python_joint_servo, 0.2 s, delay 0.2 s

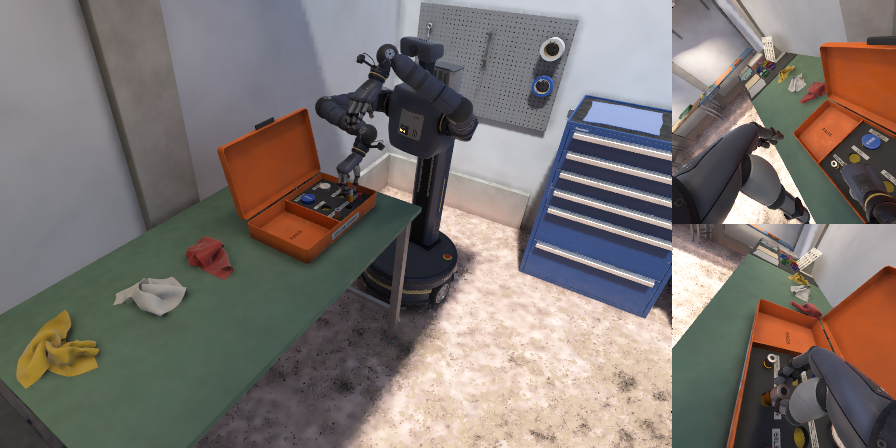R joints 96 8 -92 90 56 -82 99, 583 81 916, 7 18 -98, 98 -18 4, 16, tips 15 31 124, 24 60 125, 6 64 126, -10 42 56, -22 42 51. L joints 123 24 -79 69 83 -98 44, 598 129 1217, 0 0 -100, -100 0 0, 96, tips 15 12 123, 21 -106 124, 4 -106 125, -13 -107 122, -28 -104 102. Torso joints 568. Base. Camera 1666 1096 1803, -57 -58 -58, -71 70 1
right.servo_j([1.682, 0.143, -1.605, 1.566, 0.983, -1.430, 1.720])
right.gripper.move(0.016)
right.move_thumb(0.015, 0.031, 0.124)
right.move_index(0.024, 0.060, 0.125)
right.move_middle(0.006, 0.064, 0.126)
right.move_ring(-0.010, 0.042, 0.056)
right.move_little(-0.022, 0.042, 0.051)
left.servo_j([2.147, 0.420, -1.375, 1.196, 1.449, -1.704, 0.763])
left.gripper.move(0.096)
left.move_thumb(0.015, 0.012, 0.123)
left.move_index(0.021, -0.106, 0.124)
left.move_middle(0.004, -0.106, 0.125)
left.move_ring(-0.013, -0.107, 0.122)
left.move_little(-0.028, -0.104, 0.102)
torso.move(0.568)
base.move(0.000, 0.000, 0.000)

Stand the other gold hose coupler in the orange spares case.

right.servo_j([1.644, 0.138, -1.636, 1.549, 0.940, -1.392, 1.736])
right.gripper.move(0.001)
right.move_thumb(0.015, 0.043, 0.121)
right.move_index(0.024, 0.058, 0.124)
right.move_middle(0.006, 0.056, 0.123)
right.move_ring(-0.011, 0.042, 0.057)
right.move_little(-0.021, 0.042, 0.051)
left.servo_j([2.147, 0.420, -1.374, 1.198, 1.449, -1.704, 0.764])
base.move(0.000, 0.000, -0.001)
